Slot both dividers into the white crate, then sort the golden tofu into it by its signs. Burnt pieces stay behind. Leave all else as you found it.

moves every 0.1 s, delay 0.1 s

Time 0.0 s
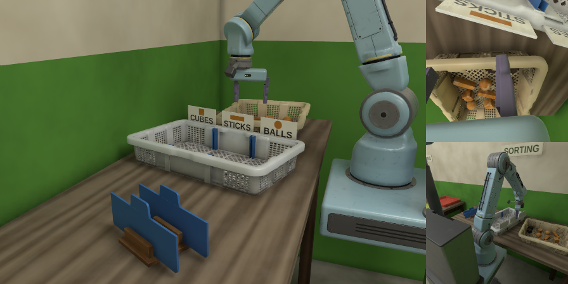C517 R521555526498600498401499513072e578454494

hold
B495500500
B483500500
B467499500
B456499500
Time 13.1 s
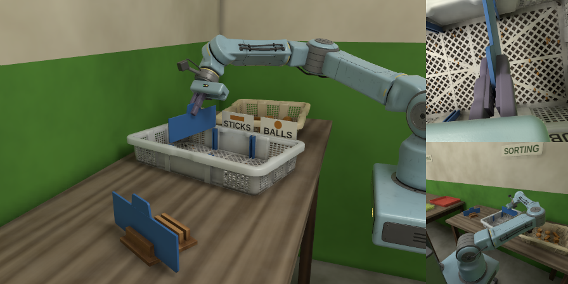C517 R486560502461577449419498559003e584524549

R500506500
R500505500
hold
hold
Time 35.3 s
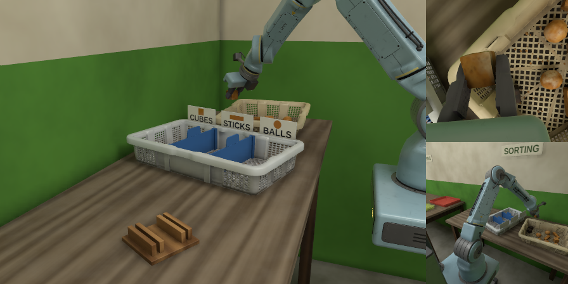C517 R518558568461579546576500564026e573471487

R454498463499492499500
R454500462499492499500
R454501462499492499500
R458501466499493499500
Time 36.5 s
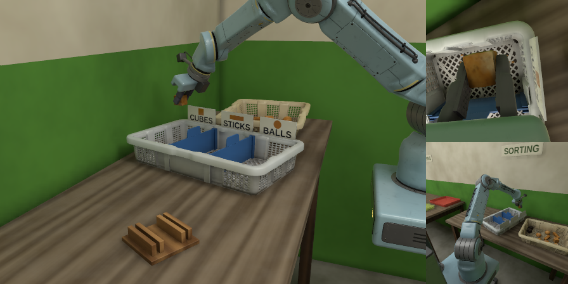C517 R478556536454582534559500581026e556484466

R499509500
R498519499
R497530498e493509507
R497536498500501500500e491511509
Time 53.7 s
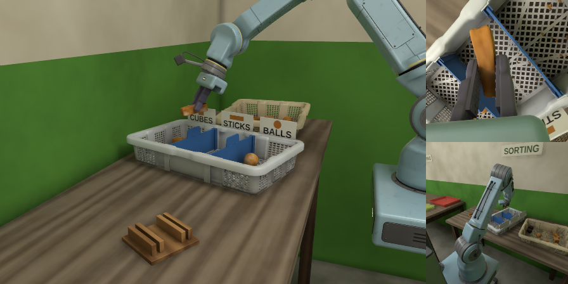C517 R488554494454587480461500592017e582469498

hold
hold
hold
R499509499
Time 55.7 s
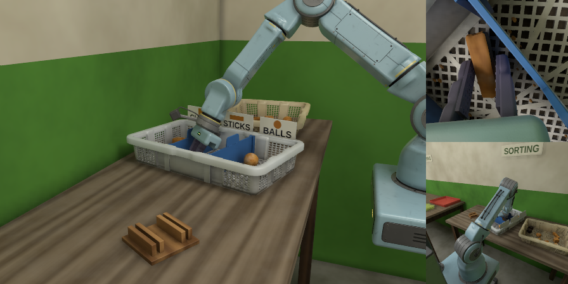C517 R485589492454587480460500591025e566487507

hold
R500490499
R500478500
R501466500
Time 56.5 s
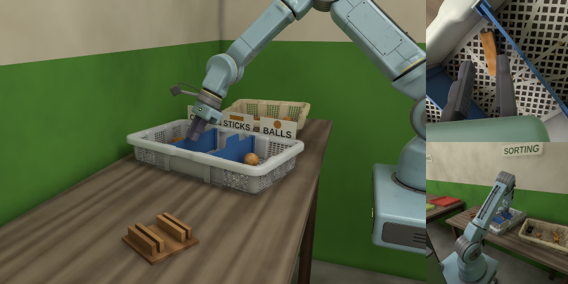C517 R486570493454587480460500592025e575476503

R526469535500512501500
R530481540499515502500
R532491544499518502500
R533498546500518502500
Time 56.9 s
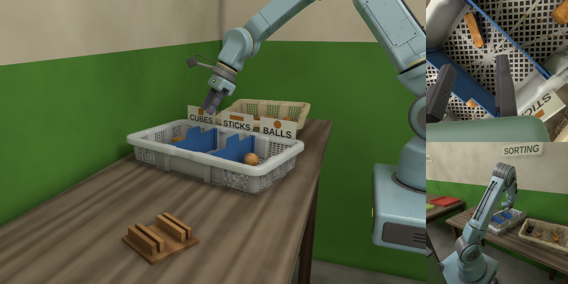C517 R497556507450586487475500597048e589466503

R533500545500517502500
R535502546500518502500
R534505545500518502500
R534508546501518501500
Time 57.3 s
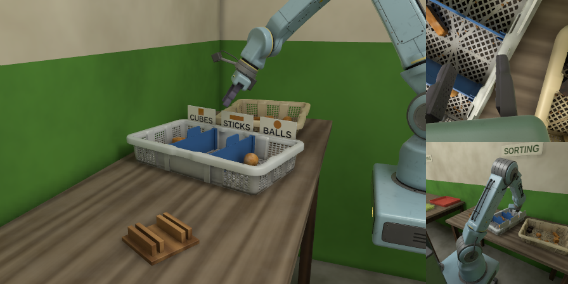C517 R512556527445584501502500600048e600462505

R534510546501518501500
R534513544500518502500
R533515543500517502500
R530516539501516502500
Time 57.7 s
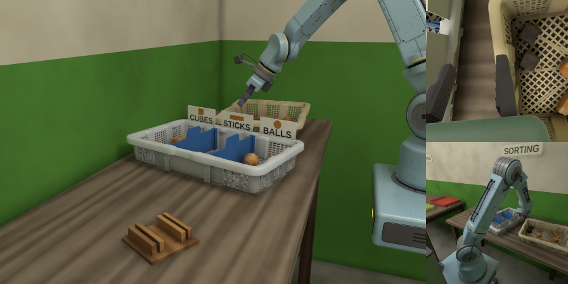C517 R527560547446582516529500596048e607462509

R525515532501514501500
R519512524501510501500
R513509517501507501500
R507505509
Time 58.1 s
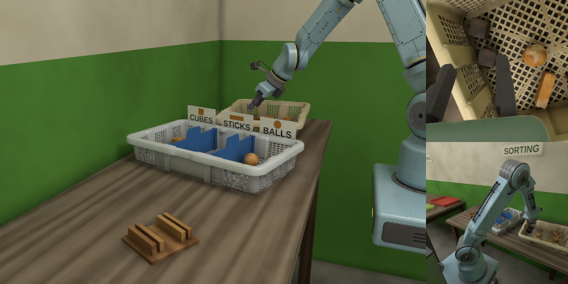C517 R538566561448581528548500588048e611465516

R501502502500501500500
hold
hold
R504506508
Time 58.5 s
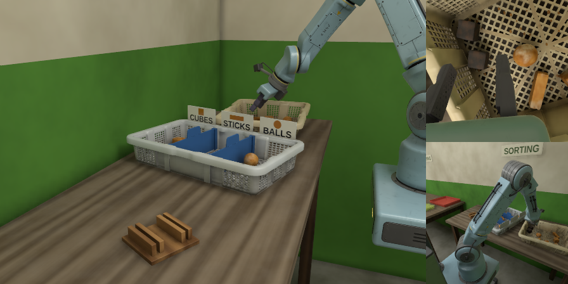C517 R540568564449581530551500586048e612466518

R510513517
R515521526
R517527529
R513534524
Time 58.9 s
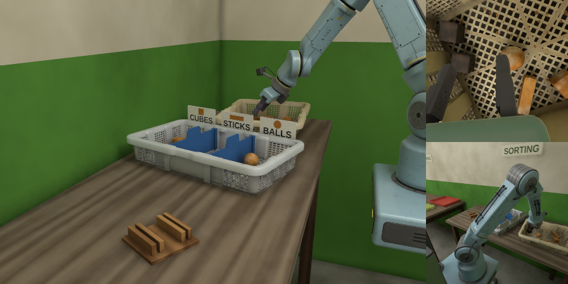C517 R544573570449581530551500586048e615470525

R509536515e503526529
R503529506e499520520
R501520501500501500497e498514513
R500511498
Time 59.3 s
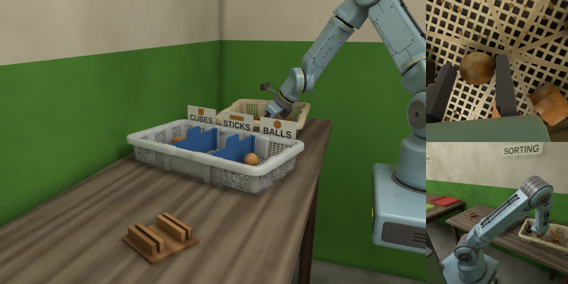C517 R548587577449581530551500586048e618481538

R498503496500500500487
R498500496
R498500498
hold
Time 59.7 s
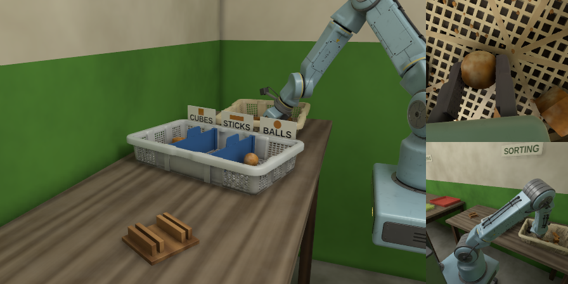C517 R548590576449581530551500586034e617483539

hold
hold
R500488500
R500475499
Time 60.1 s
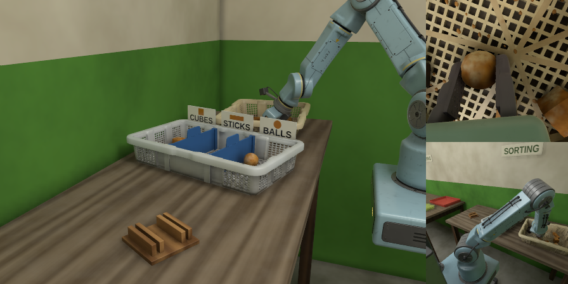C517 R547590576449581530551500586034e616483539

R500461496
R498454493
R495450483
R492452472500499500500
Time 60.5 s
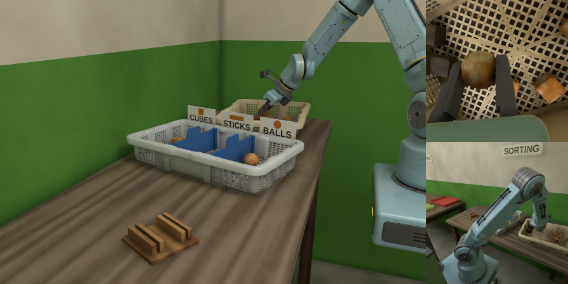C517 R547572574449581530551500586034e617472528

R488461460500498500500
R485474451501497501500
R482486445502497503500
R483495444502497504500
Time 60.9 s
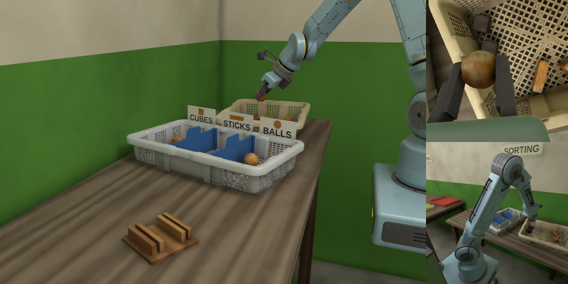C517 R541557555447579530548500587034e616459509

R483498443502497505500
R482499442503496505500e494494481
R482499443503496505500e490495480
R482500441502496505500
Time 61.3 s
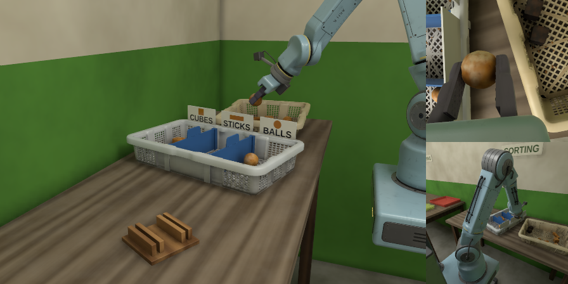C517 R533556530440574530544499590034e615456499

R483500442500497502500e488497482
R484500445499497498500e487498482
R487501451498497495500e488498482
R490501460497498494500e489498481
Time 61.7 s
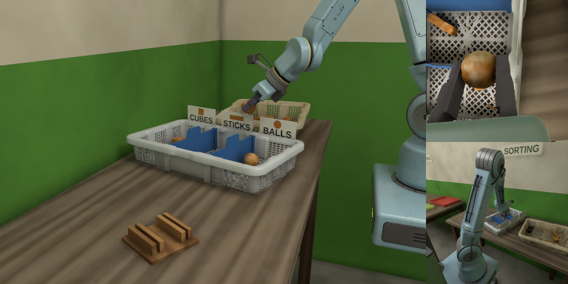C517 R526556505438574527540499592034e609454491

R491501465497498493500
R491501467497498493500
R493501472497499494500
R495501480498499496500
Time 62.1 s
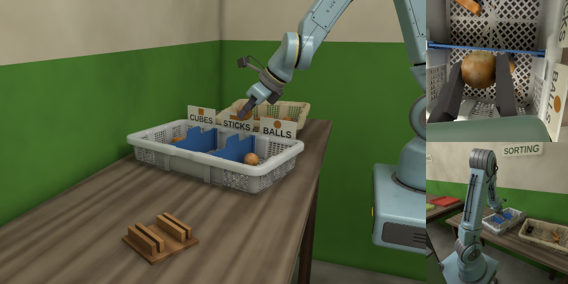C517 R522556490445580522537500593034e604453482

R497501487
hold
R500500499
hold
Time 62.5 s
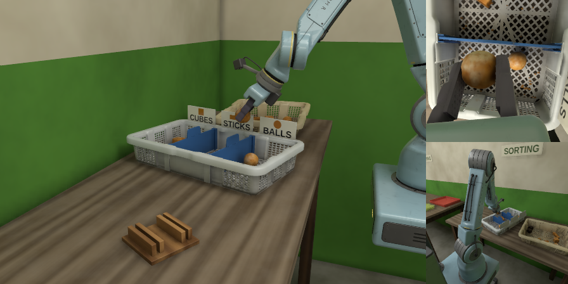C517 R521556486447582521536500593034e602454480

hold
R499508498
R499518497
R498529496
R498536494
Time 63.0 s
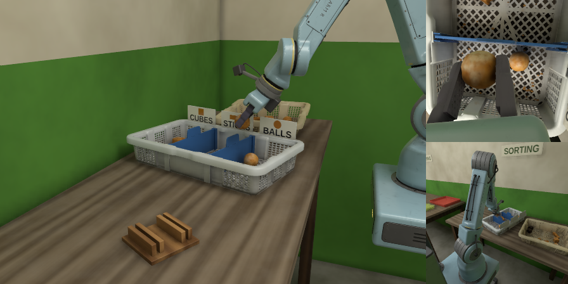C517 R520562485447582521536500593034e599455482

R497541493e463525528
R497542494
R498540496499500501500
R500534497
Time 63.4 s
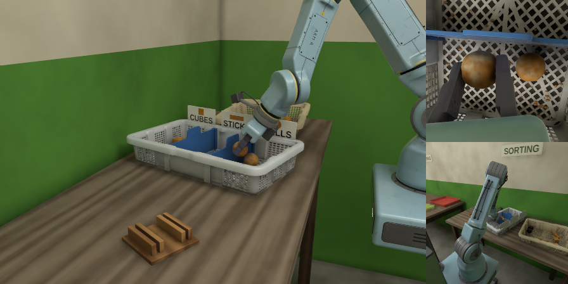C517 R519580482447582521536500593034e583466492

R501526500
R500517500500500500510
R500508501
R501502502
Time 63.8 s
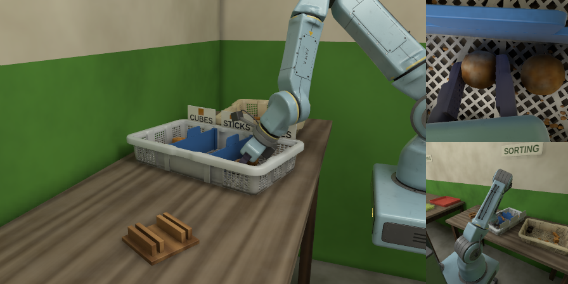C517 R519590482446582521536500593037e573475499

R501500503
R501499503
R501500503
hold
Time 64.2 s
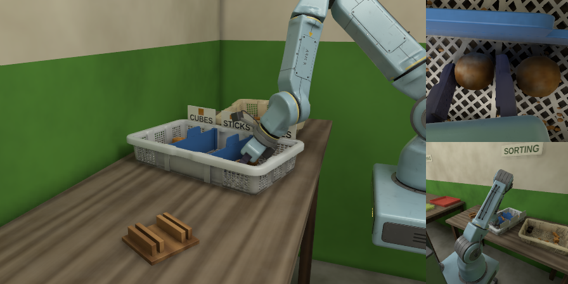C517 R520590483446582521536500593044e573476500

hold
hold
R500489500
R500478500
R501465500
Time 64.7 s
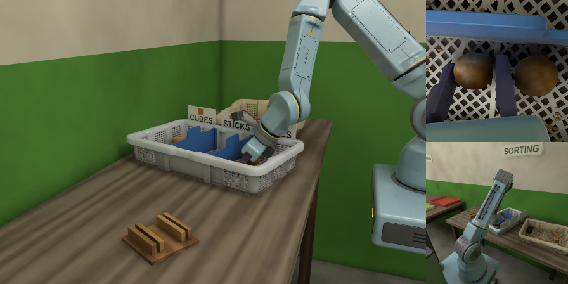C517 R520588483446582521536500593044e575474499

R501457503
R504451510
R508451519500501499496
R513458531500506499500
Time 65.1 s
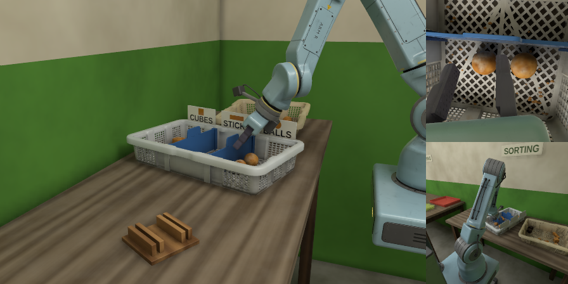C517 R520571485446582521536500593044e591460489

R515468541500512500500e534485486
R518481550501515501500
R521491554501516501500
R521497554501517500500
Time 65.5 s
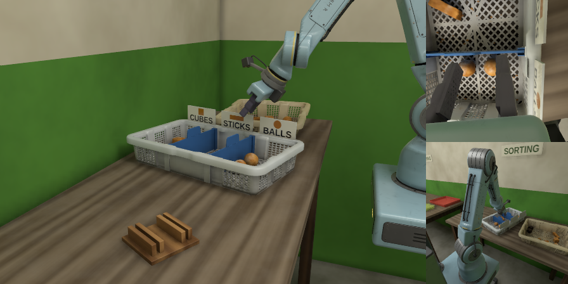C517 R527556502449581529550501587040e606453481

R521499555501517500500
R522500555501516500500
R522500555501517501500
R521500554501517501500
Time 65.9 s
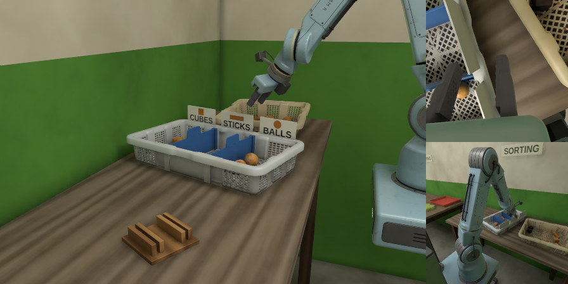C517 R537555526458581541570500572040e609453485

R521501554501516500500
R521502554501516500500
R522504554501517500500e497508524
R522507554501517500500
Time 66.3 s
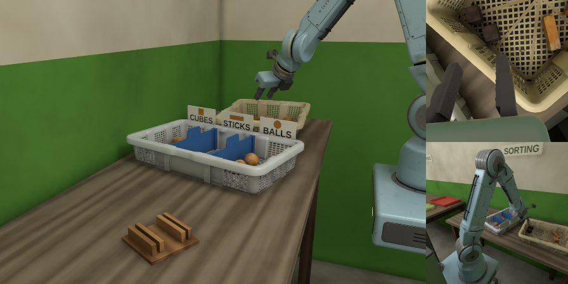C517 R546556550469580551586500552040e608455492

R521509552501516501500
R521513551501516501500
R521515551501516500500
R518516545501515500500
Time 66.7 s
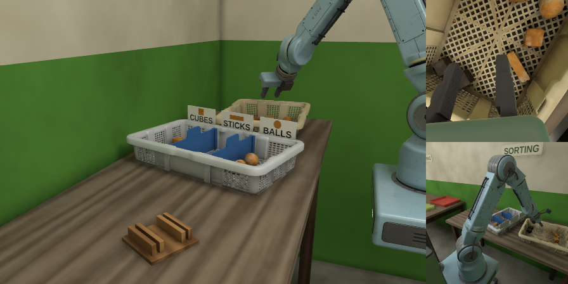C517 R556560573482579558596500528040e605460504

R516515539501513500500e492517526
R513512530501510500500e495514521
R508509519501506500500e496510513
R503504509501503500500
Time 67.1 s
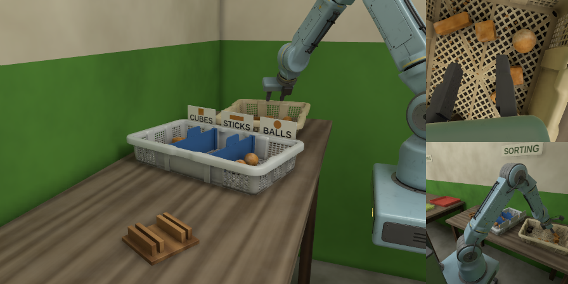C517 R563566591494579561600500509040e602467515

R501501503
hold
hold
R498507505
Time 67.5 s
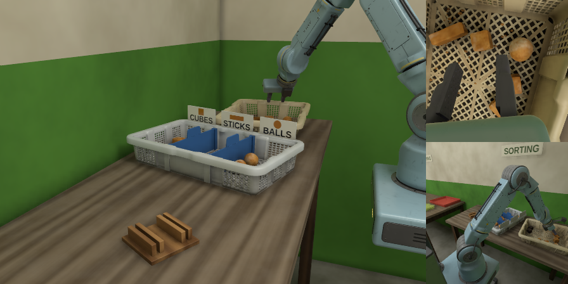C517 R564567593496578562600500506040e601468516

R496516512500499500500
R493526518500498500500
R493531520500498500500
R494534516
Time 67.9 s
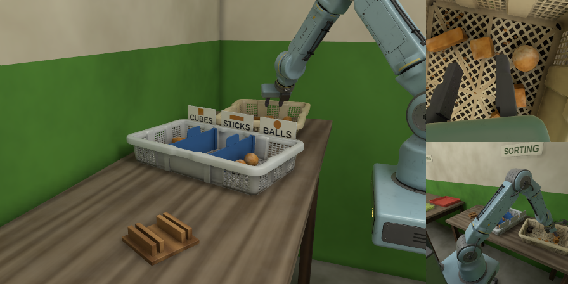C517 R563574598495578562600500508040e598473522

R496533511500499500500e491523521
R497526505
R500518502500500501496
R498508499
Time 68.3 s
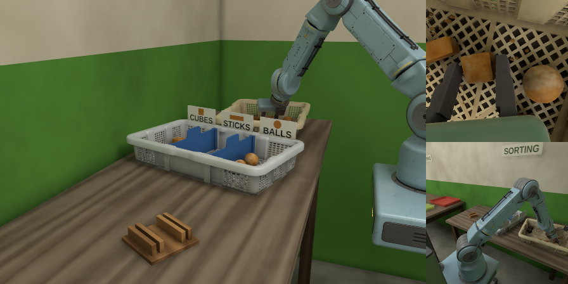C517 R561588603495579562600500509040e593483530

R497502499500500500490
R496500499
hold
hold
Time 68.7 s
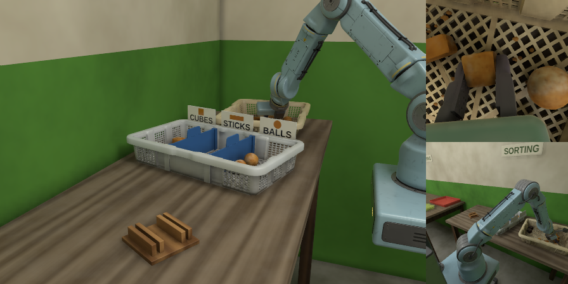C517 R560590602494578562600500509028e592485531

hold
R500488500
R500475500
R498460498
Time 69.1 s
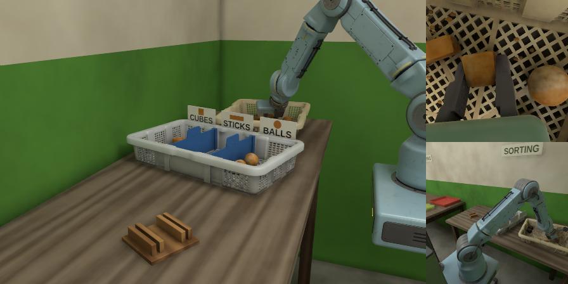C517 R559586602494578562600500509028e592484530

R494452495
R486448487500498500500
R478451480500496499500
R468462472499491499500e512483483
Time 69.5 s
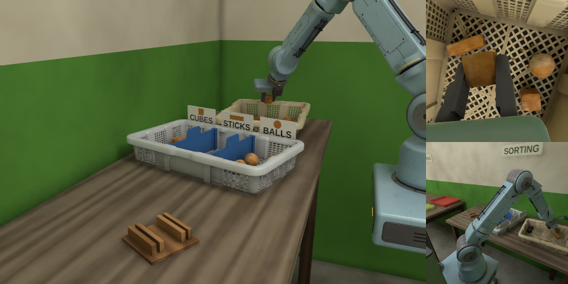C517 R555566599493578562599500511028e598473521

R459474465499486500500e507488486
R455486462499484500500
R452494460499483500500
R452499459499483500500
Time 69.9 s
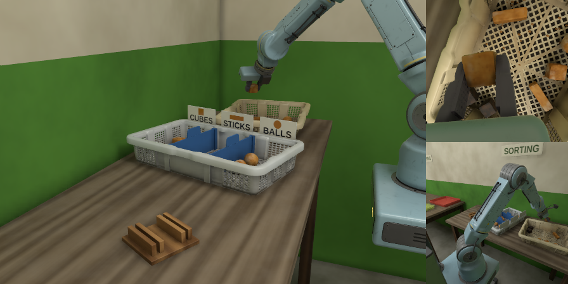C517 R537556584481579558595500531028e600467515

R452501458499483500500
R453501459499483499500
R452500459499482499500
R453500460499483500500
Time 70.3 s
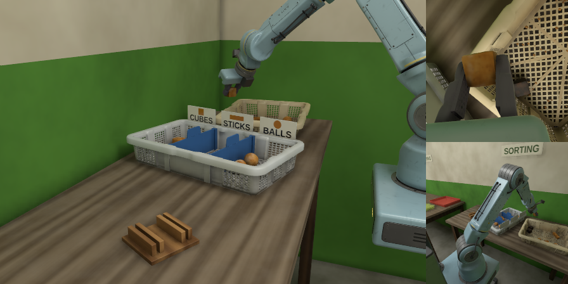C517 R516556565468580550584499555028e595468512

R452500458499483500500
R453500458499483500500e484512505
R454500459499483500500
R454500459499483499500
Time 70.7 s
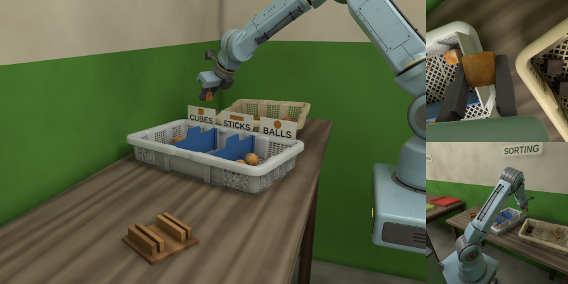C517 R495556547456581539567500575028e587472512

R453500458500483499500
R457500462500484500500
R464500468499486500500
R473500475499490500500
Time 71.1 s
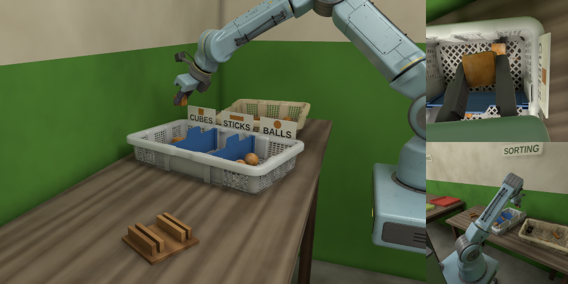C517 R476556530449582527546500589028e578480513

R481500483500493500500
R487499488500495500500
R491500492500496500500
R495500496
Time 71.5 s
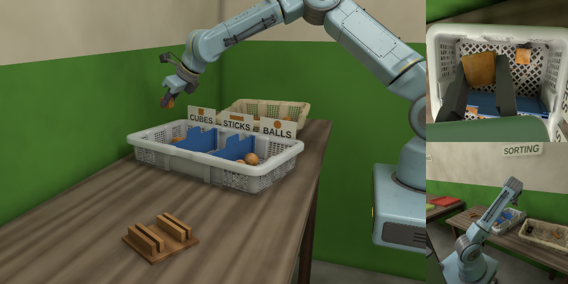C517 R468556523447582521537500593028e572485514

hold
hold
hold
R499509499
R497519498
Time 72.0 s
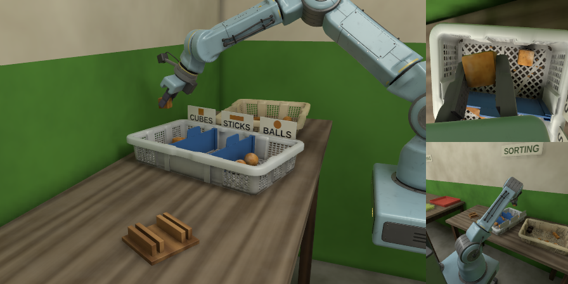C517 R467556522446582521536500593028e571486514

R496529497
R496536497
R495542497e484519501
R495543497e484520500
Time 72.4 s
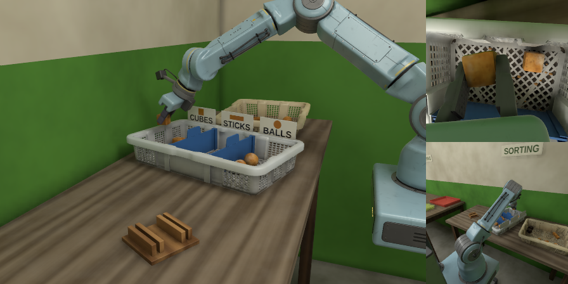C517 R465570521447582521536500593028e567491513

R497540498
R499534498
R500525499
R500516500500500500508
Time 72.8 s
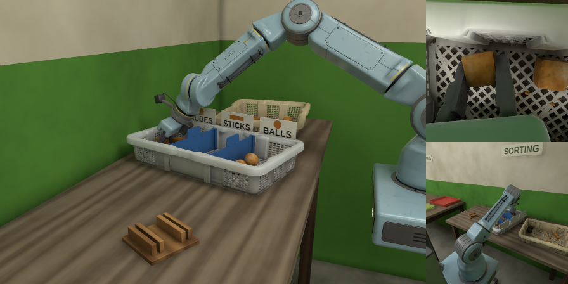C517 R464587520447582521536500593028e560499512

R500508501
R501503502
R501500502
R501499503
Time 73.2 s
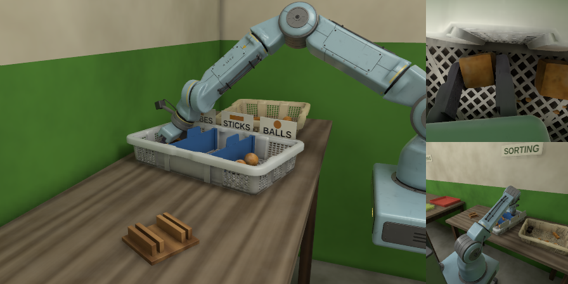C517 R464590521447582521536500593036e558501512

hold
hold
hold
R500489500
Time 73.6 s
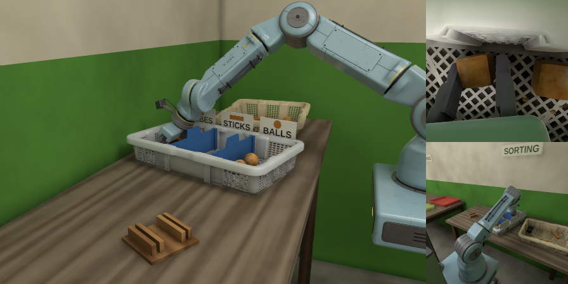C517 R465590521447582521536500593036e559501512

R501475500
R502461501
R504452504
R510448511
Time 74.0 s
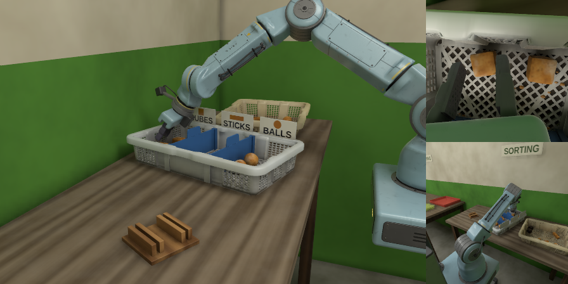C517 R465577522447582521536500593036e562496513

R517449520500500502494
R525459532503503508500
R529471538505506513500
R524484531505505511500e522475489
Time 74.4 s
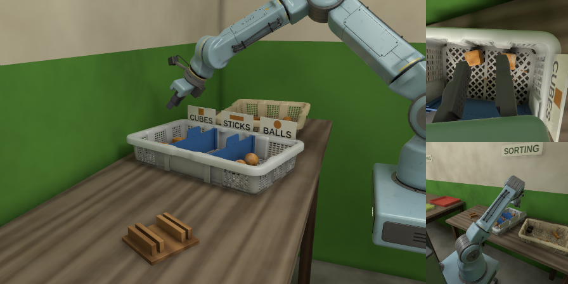C517 R474558532441577525539500592030e575484516

R518494523503503507500e512485491
R513500518502501505500e506490491
R513499517502501504500e506492494
R514498517502501504500e510496505
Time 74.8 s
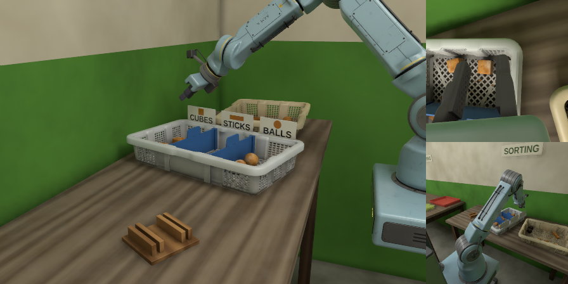C517 R482554542434568531542500591030e582475511

R516499519502500503500e514497510
R519500522501497500500e511495504
R521501524499494498500e503493492
R521500526499493498500e499493487
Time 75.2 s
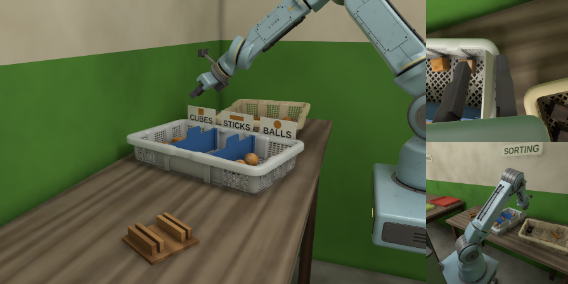C517 R489554551432567530540500592030e587473513

R521501525499491496500e495497487
R522502523498490493500e493500492
R522504522497490492500e495503500
R523505525498488491500e498506509
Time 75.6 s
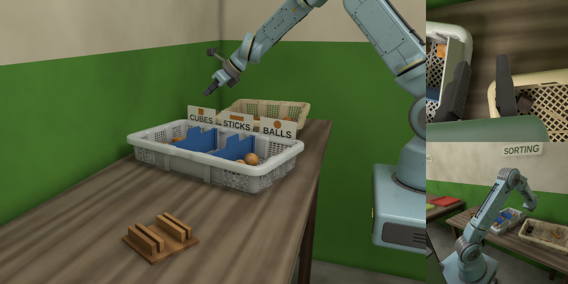C517 R499554562434572519527500596030e585472508

R530508531498484488500
R538511539498481485500
R542516544499480485500
R540518542500482487500
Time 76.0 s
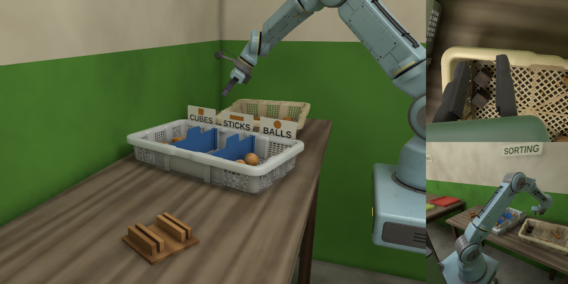C517 R514558576446584502503500600030e585476516

R537519539501485490500
R531518534501488493500
R523515525500492496500
R515510516500495498500
